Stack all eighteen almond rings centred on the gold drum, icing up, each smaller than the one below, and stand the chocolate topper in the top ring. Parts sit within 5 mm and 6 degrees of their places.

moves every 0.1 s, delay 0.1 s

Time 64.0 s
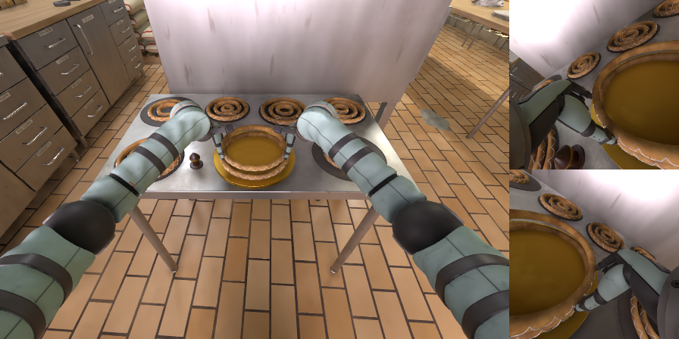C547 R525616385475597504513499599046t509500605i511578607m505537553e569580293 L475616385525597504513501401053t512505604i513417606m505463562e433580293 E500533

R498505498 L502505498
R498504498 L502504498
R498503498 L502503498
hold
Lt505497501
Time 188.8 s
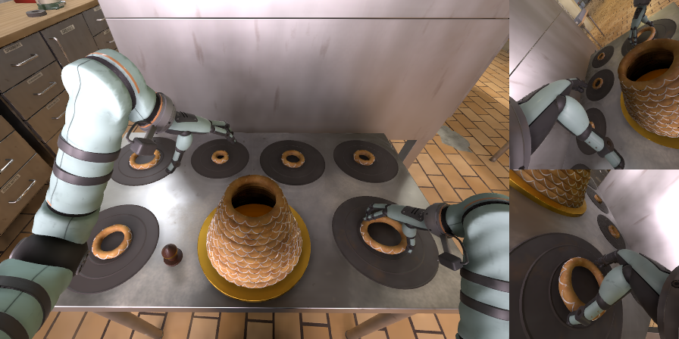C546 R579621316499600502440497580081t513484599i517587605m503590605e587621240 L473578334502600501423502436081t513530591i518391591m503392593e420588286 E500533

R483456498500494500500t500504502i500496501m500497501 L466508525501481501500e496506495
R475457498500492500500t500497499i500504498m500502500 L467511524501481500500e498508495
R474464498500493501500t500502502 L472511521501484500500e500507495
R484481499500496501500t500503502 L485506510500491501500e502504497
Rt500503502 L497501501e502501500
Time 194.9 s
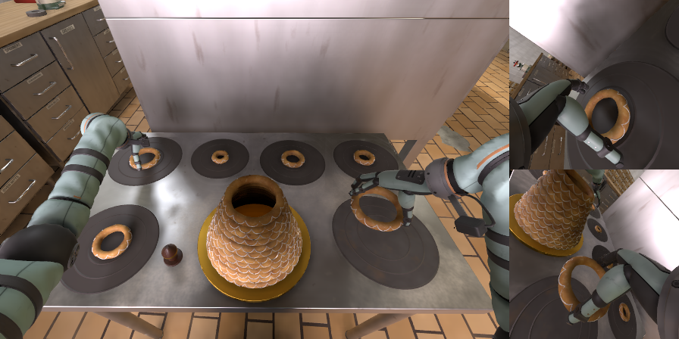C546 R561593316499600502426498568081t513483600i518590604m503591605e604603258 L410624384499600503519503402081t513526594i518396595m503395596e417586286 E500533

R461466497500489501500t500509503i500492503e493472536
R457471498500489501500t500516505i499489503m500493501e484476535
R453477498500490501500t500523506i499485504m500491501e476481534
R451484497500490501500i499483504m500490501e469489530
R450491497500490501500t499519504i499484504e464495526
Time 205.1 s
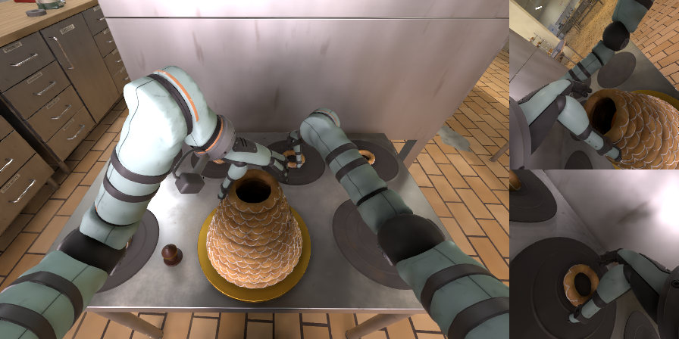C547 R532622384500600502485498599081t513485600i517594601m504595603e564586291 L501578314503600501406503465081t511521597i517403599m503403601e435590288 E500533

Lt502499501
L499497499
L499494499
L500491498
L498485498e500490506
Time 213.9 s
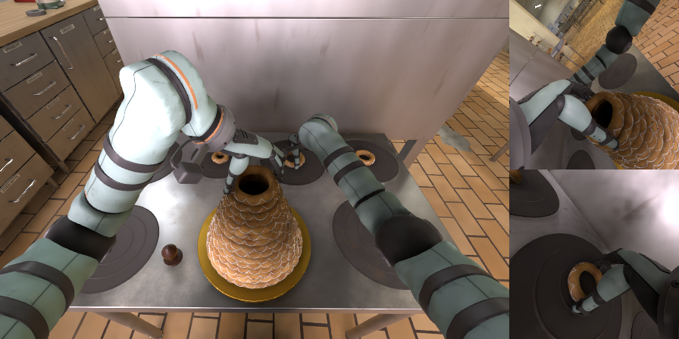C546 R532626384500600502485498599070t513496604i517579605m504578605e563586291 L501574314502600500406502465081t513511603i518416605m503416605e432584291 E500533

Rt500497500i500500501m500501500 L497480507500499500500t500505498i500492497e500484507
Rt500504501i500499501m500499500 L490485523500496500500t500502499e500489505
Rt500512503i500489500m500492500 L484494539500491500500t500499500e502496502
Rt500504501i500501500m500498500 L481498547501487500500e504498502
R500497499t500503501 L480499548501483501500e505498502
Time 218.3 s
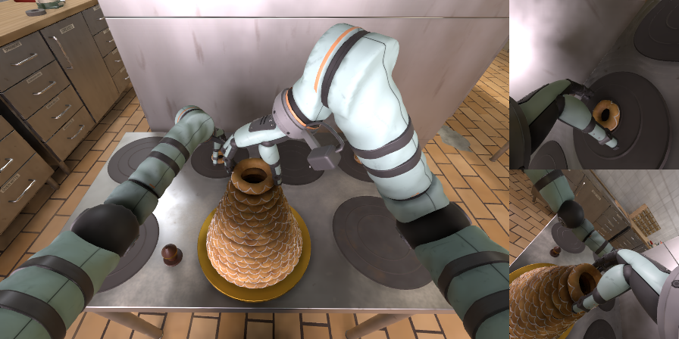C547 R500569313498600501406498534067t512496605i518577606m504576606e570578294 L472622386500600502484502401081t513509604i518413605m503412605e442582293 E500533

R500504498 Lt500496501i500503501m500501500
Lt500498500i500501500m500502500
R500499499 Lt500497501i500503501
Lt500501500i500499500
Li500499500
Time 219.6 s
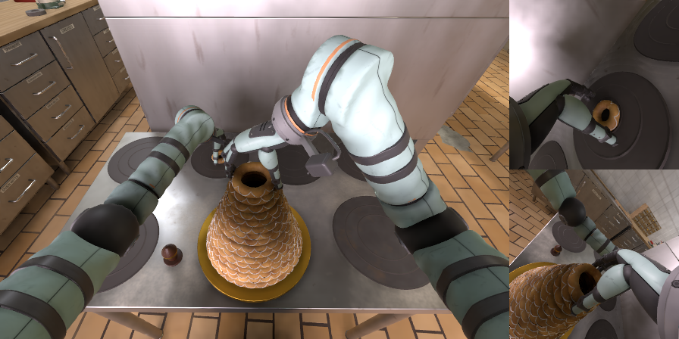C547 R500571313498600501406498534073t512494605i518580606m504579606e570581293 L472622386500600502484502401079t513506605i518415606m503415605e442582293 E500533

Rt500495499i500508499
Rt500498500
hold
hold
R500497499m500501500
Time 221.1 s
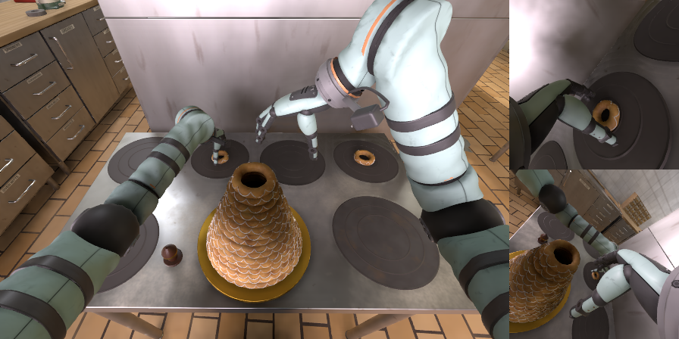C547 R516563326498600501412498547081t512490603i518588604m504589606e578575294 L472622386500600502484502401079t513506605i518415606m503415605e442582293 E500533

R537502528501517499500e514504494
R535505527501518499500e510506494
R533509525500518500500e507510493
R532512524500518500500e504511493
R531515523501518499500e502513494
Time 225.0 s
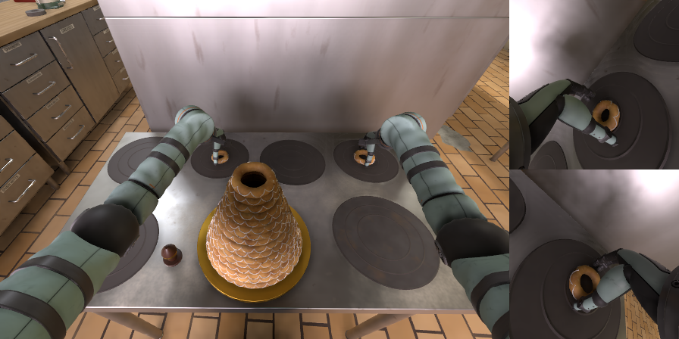C547 R591625386501600502519498598068t512502605i518583605m504582605e586583288 L472622386500600502484502401079t513506605i518415606m503415605e442582293 E500533

Ri500489500m500489500
Rt501507500i500499500m499500500
Rt501513499i499499500
Rt501514499i499498500m500501499
Rm501498500
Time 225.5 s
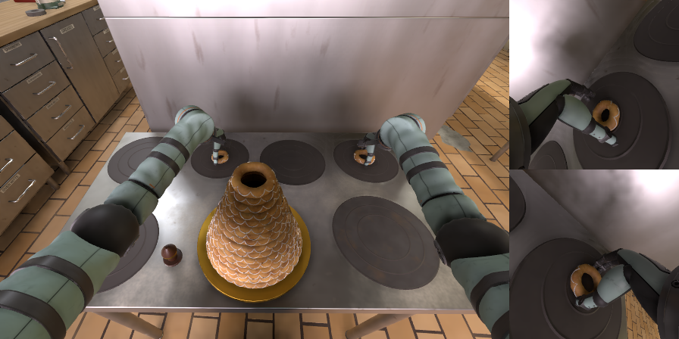C547 R591625386501600502519498598056t513507604i518576605m503575606e585583288 L472622386500600502484502401079t513506605i518415606m503415605e442582293 E500533

Rt500509500i500494501m501496500
R499497498
R499489498
R499479497
R495467495500498500500
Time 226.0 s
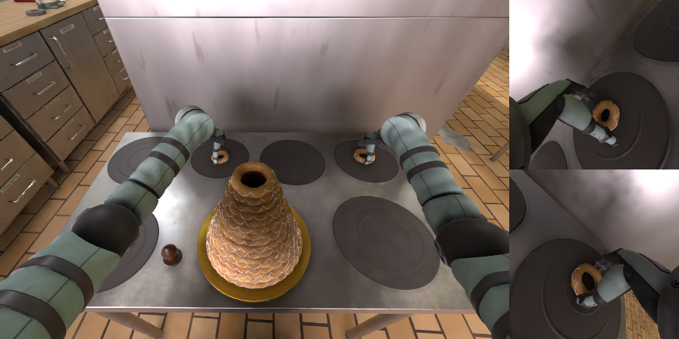C547 R591624385501600502519498598055t512508605i518577606m504576605e586583287 L472622386500600502484502401079t513506605i518415606m503415605e442582293 E500533

R490458491500496500500
R481458484500492500500
R472462477500488500500
R468465474500485500500
R466468472499484500500
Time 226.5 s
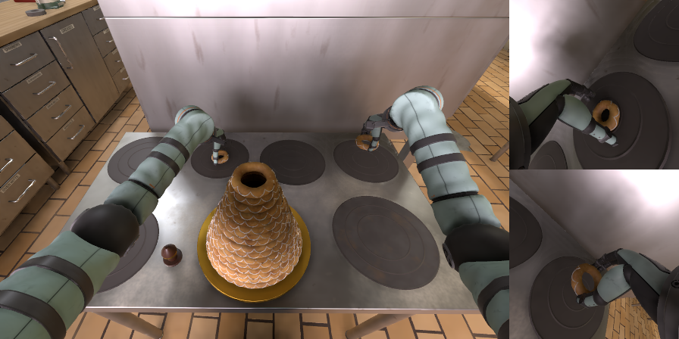C547 R583604379501600502507497600055t512508605i518577606m504576605e589585285 L472622386500600502484502401079t513506605i518415606m503415605e442582293 E500533

R464470471499483500500
R464470472499482501500e499499500
R465469472499482501500
R466470472499482500500
R466471473499481500500
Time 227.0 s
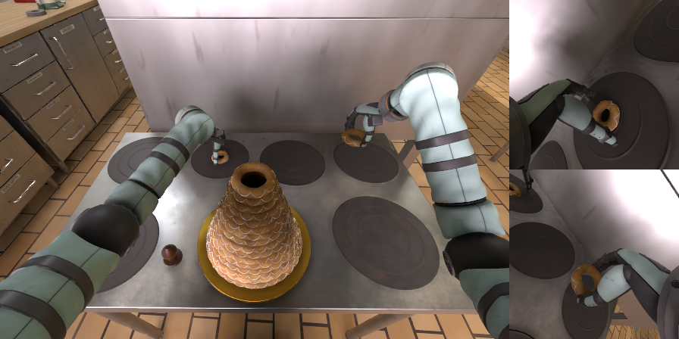C546 R564588364500600503475498597055t512508605i518577606m504576605e589587284 L472622386500600502484502401079t513506605i518415606m503415605e442582293 E500533

R466471474499481501500
R466471474499481501500
R466471473499482501500
R466471473499482501500
R466471472499481500500
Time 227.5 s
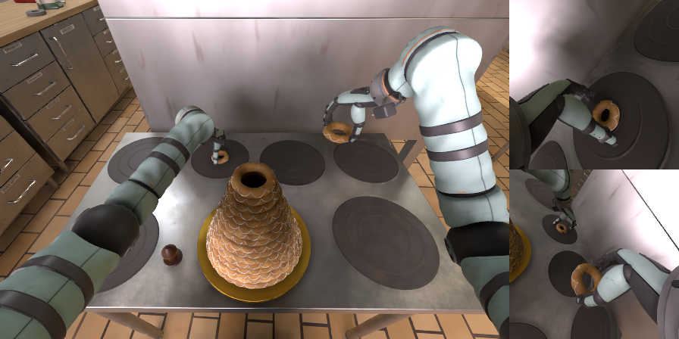C547 R546573350500600502443498582055t512508605i518577606m504576605e589581288 L472622386500600502484502401079t513506605i518415606m503415605e442582293 E500533

R464474471499481500500e491483511
R462477470499482501500e487487510
R460482468499482501500e485489509
R459487467499483501500e483492509
R458493466499484501500e480497508
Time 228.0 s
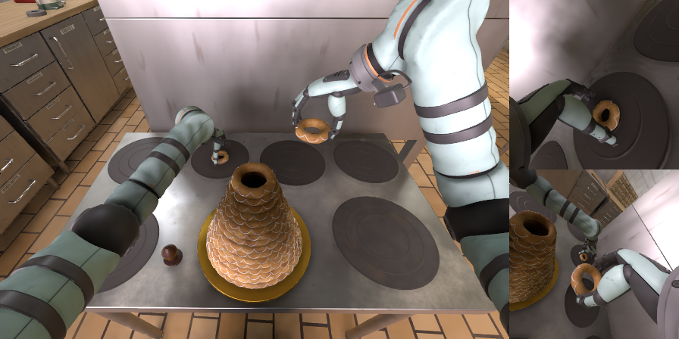C546 R526561334500600502418499558055t512508605i518577606m504576605e585572293 L472622386500600502484502401079t513506605i518415606m503415605e442582293 E500533

R458497466499485501500e478500507
R459498467499487501500e476500506
R462500469500490500500e476502505
R472503477500494500500
R484506486
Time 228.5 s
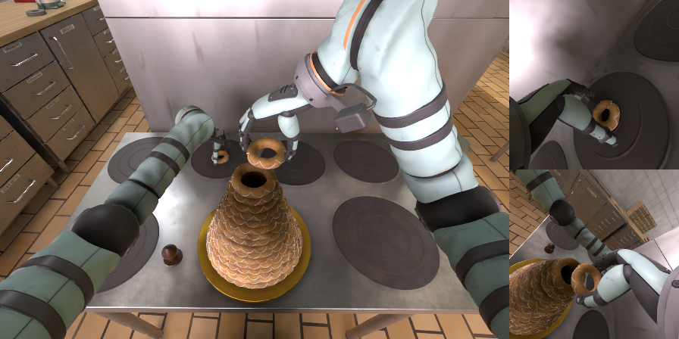C547 R504560317499600501407499535055t512508605i518577606m504576605e574570297 L472622386500600502484502401079t513506605i518415606m503415605e442582293 E500533

R493504493
hold
hold
hold
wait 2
R501499499
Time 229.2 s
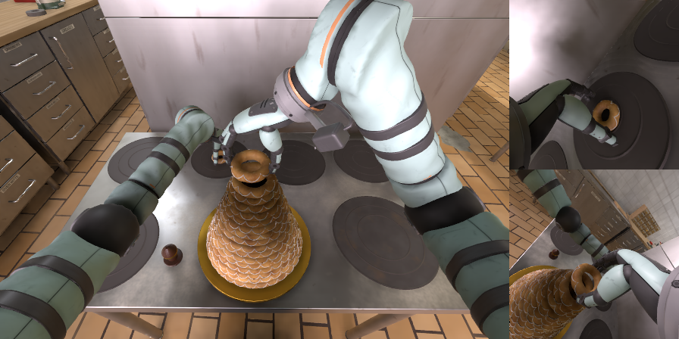C547 R500562313499600501406499534055t512508605i518577606m504576605e571571297 L472622386500600502484502401079t513506605i518415606m503415605e442582293 E500533

R501499500
hold
hold
hold
R502503498
R504508498
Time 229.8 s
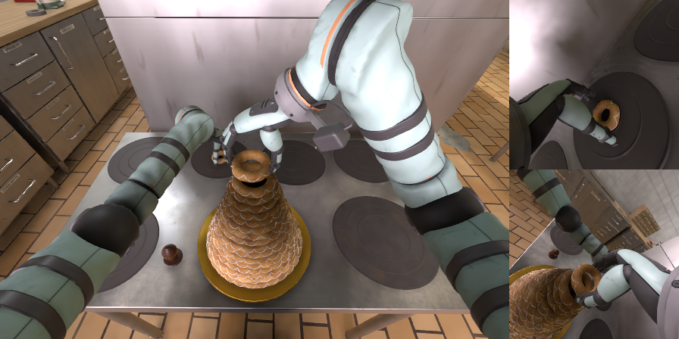C547 R500562313499600501406499534055t512508605i518577606m504576605e571572297 L472622386500600502484502401079t513506605i518415606m503415605e442582293 E500533

R503508499
R501506499
R500504499
R500503499
R500501499
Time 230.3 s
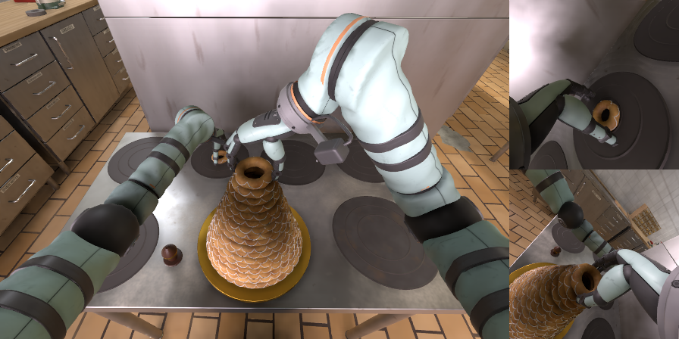C547 R501567313499600501406499534055t512508605i518577606m504576605e572576295 L472622386500600502484502401079t513506605i518415606m503415605e442582293 E500533

hold
hold
Rt500505500i500497500m500498500 L500503498t500495500i500505500m500506500
Rt500499500i500499500m500499500 L500508497t500490500i500510500m500512500
R500498499i500501500m500501500 L500508497t500489499i500510499m500512500
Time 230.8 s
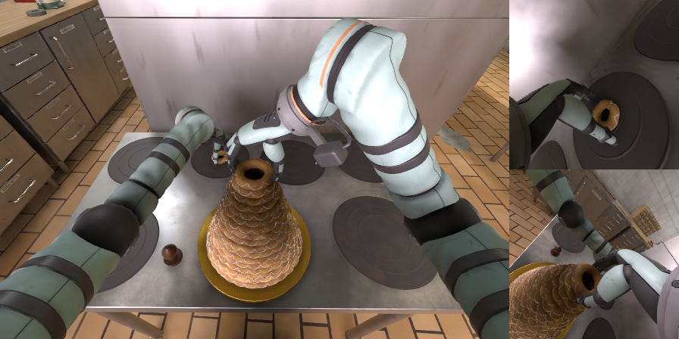C547 R501567313499600501406499534055t512508605i518577606m504576605e572576295 L472623386500600502484502401076t513505605i518417606m503416605e442582293 E500533

R500497499t500499500i500502500m500502500 L500504498t500491499i500509499m500512500
R500494498t500499500i500503500m500503500 Lt500490500i500511500m500512500
R500491498t500498500i500503500m500503500 L500499498t500495500i500505500m500505500
R502485499t500489500i500505500m500508500e499492503 Lt500492500i500503500m500499500
R508481500500501500500i500506500m500505500 Lt500489500i500503500m500499500
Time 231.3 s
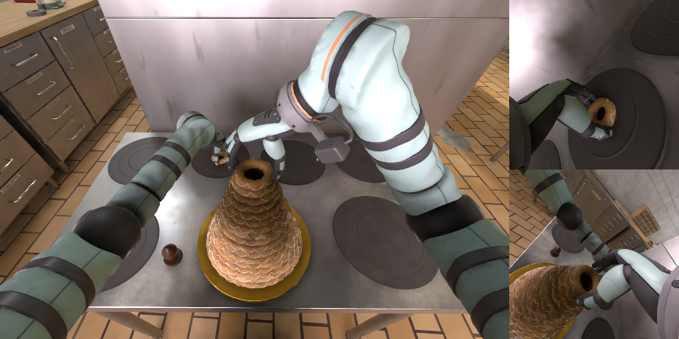C546 R501565313499600501406499534061t512506605i518580606m504579605e573574296 L472626386500600502484502401049t513494604i518432605m503433605e442583293 E500533

R524486502500504500500i500503500
R540493504500507500500i500499500e533498492 Lt501489500i500504500m500502500
R549497505500509500500t501499500e538502487 Li500505499
R552498505499510499500e541501484 L500498498m500503499
R551499504499511499500e540500482 L500491498
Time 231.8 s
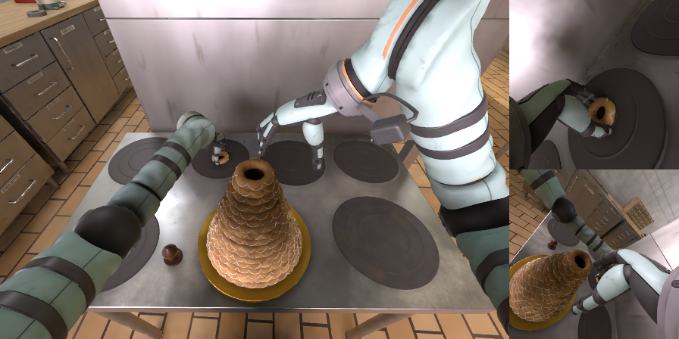C546 R517560315499600501410498543076t512495605i518583606m504584606e586571293 L472626386500600501484502401047t512492605i518432605m503432605e443582293 E500533

R550499504500512499500e537501479 L500481498t501491499i500506500
R551499503500511499500e534502477 L501468496501502500500
R551500503499510499500e530503476 L502458492501505500500
R548501503499507499500e525505478 L504456485500508500500
R545502504500505498500e520505480 L507455479500511500500
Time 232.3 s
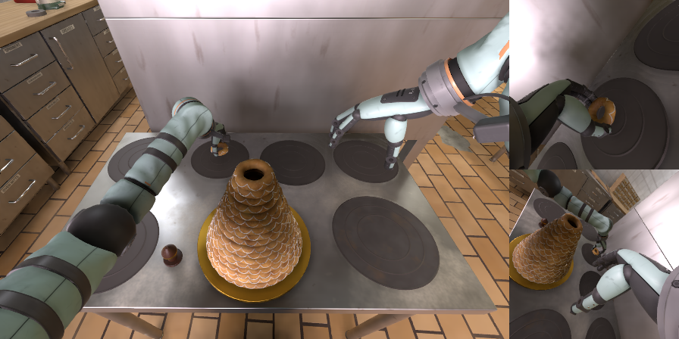C546 R546560318499600500420499560076t513495605i518583606m504584606e606571281 L473613385500600503481502402046t513491605i518432605m503432605e440582293 E500533

R535502504e513505485 L509457475499513500500
R523500502e507504491 L510457472499515500500
R511500500 L510458470499516500500
R502499499 L510459470499516500500
L510459471499517500500
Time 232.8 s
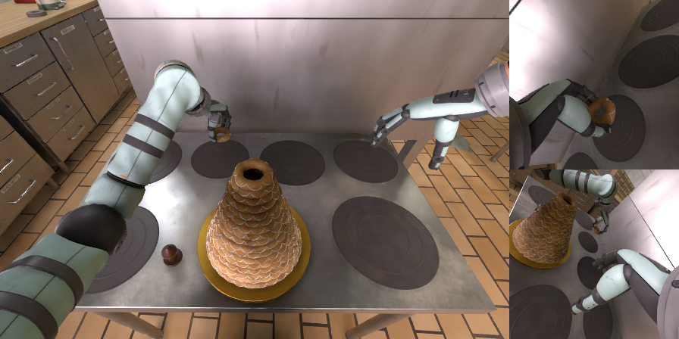C546 R563562320500600500423500564076t513495605i518583606m504584606e613573273 L478590371500600503457502410046t513491604i518432605m503432605e436582293 E500533

L511458471499517500500
L511458470499517500500
L511459469499517499500
L512463466499517499500
L514467463499517500500
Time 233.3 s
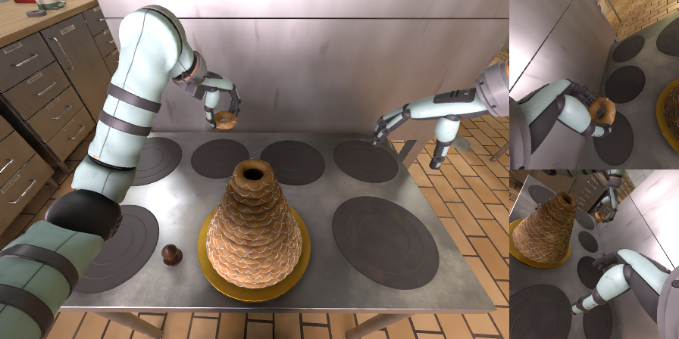C546 R563562320501600500423501564076t513495605i518583606m504584606e614573273 L484568355501600502430502428046t513491604i518432605m503432605e436574296 E500533

L515474459499517500500
L516482455499516500500
L517490453499515499500
L518496453498514499500e498501500
L517499454498512500500e501502500
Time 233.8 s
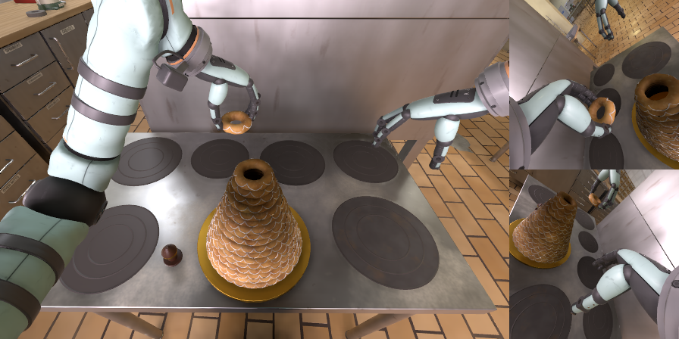C546 R563562320501600500423501564076t513495605i518583606m504584606e613573273 L493556333501600503412502453046t513491604i518432605m503432605e432568297 E500533

L515500458498509500500e501502500
L511503469499505499500
L507506480499502499500
L503504490
hold
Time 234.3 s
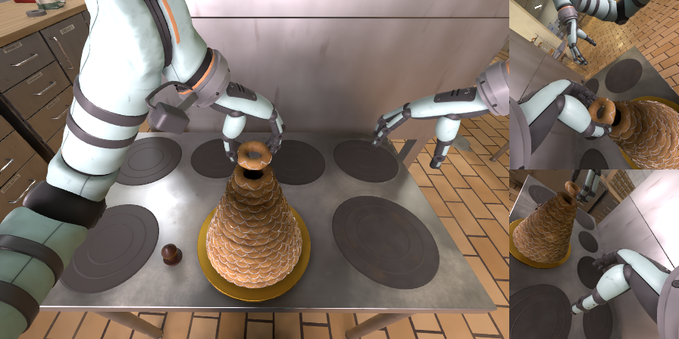C546 R563561320501600500423501564076t513495605i518583606m504584606e614573273 L501558314501600502406502465046t513491604i518432605m503432605e431569297 E500533

hold
hold
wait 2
R498498499 L498499499
hold
hold
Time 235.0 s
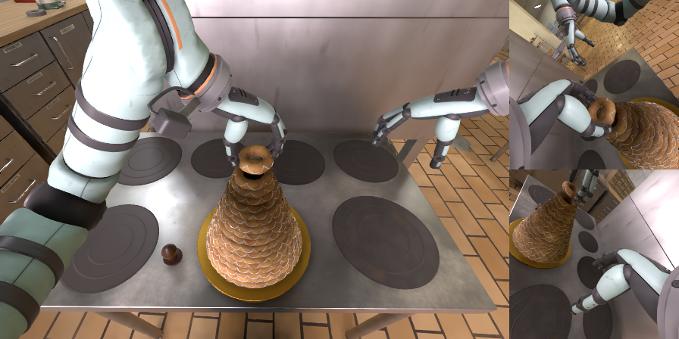C547 R562561320501600500423501564076t513495605i518583606m504584606e613573273 L501558313502600501406502465046t513491604i518432605m503432605e431570297 E500533

hold
L498504500
L496508501
L497508501
L498506500
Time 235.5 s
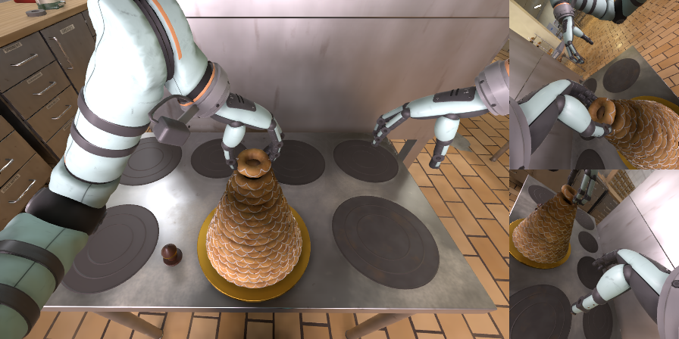C547 R562561320501600500423501564076t513495605i518583606m504584606e613573274 L500561314502600501406502465046t513491604i518432605m503432605e431572296 E500533

L499505499
L499503498
L499501498
hold
hold
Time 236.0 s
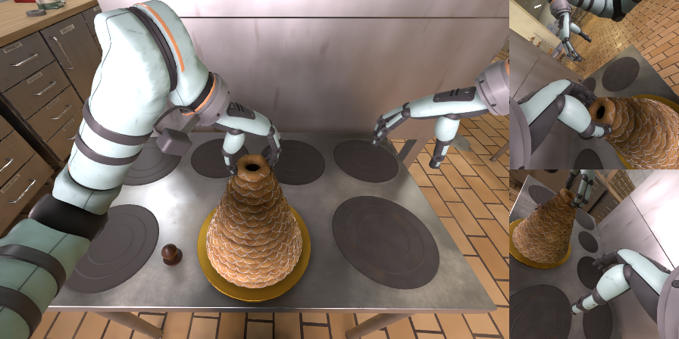C547 R562561320501600500423501564076t513495605i518583606m504584606e613573274 L500564314502600501406502465046t513491604i518432605m503432605e431575295 E500533

Lt500494499i499505499m501501500
L499498499t500498500i500502500m500501500
Lt500501500i500499500m500499500
Lt500501500i500498500
Lt500501500i500498500m500498500
Lt500502500i500497500m500497500
Lt500505500i500494500m500494500
Lt500507500i500492500m500492500
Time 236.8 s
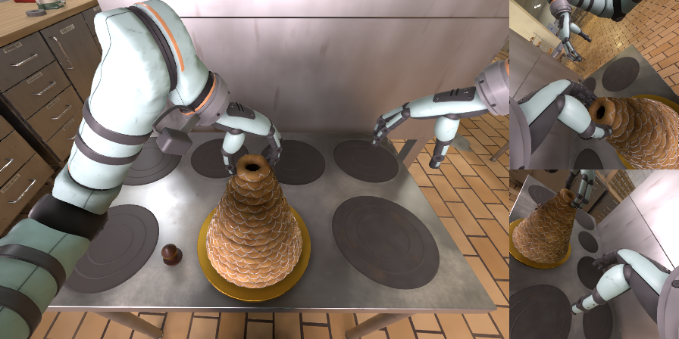C547 R562561320501600500423501564076t513495605i518583606m504584606e613573273 L500564314502600501406502465051t513493604i518429605m503430605e431575295 E500533

Lm500493500
hold
hold
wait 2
L499498499
L499497499
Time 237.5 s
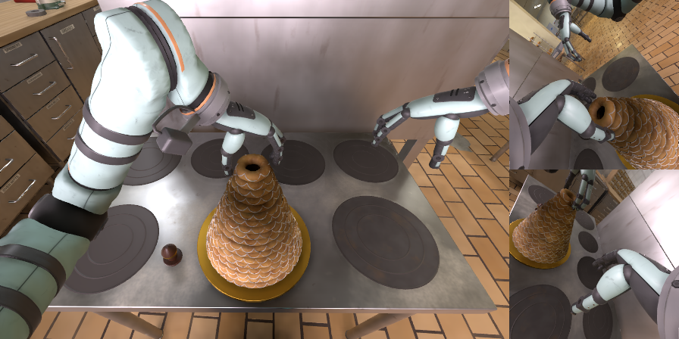C547 R562561320501600500423501564076t513495605i518583606m504584606e613573273 L500564314502600501406502465066t513500604i518421605m503421605e431575295 E500533

L499494499e504499501
L499491499
L498486498
L493482497
L478485493500499500500
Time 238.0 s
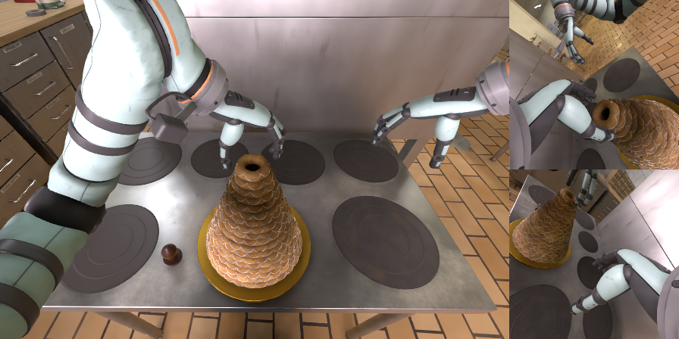C547 R562561320501600500423501564076t513495605i518583606m504584606e613573273 L499559314502600501406502465066t513500604i518421605m503421605e431571296 E500533

L462491489500498500500e466496493
L453496486500497500500e460501488
L451499485499497501500e457502483
L452501486499496501500e457503479
L453505486499495501500e459507475
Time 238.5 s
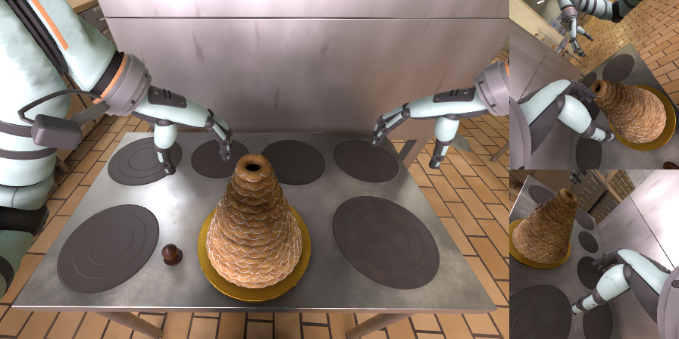C546 R562561320501600500423501564076t513495605i518583606m504584606e614573274 L478557308501600501408502461066t513500604i518421605m503421605e412569292 E500533

L457516487499496501500e464518472
L463527489499496501500e472529469
L473537493499495501500e484538469
L483543495500495501500e496545470
L490547496500496501500e506548470
